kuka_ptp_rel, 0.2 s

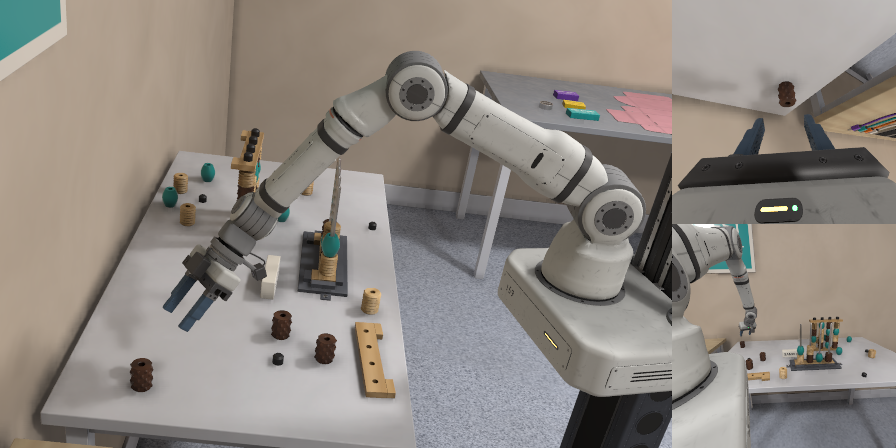R joints 17 60 84 -95 -24 66, 781 -121 130, 60 25 -76, -35 94 2, 57. Torso joints 602. Base. Camera 876 996 916, -28 -84 -46, -96 25 12

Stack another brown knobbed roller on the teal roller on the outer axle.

PTP_REL {A1 -1.87, A2 3.82, A3 -6.91, A4 -5.09, A5 -0.28, A6 5.52}
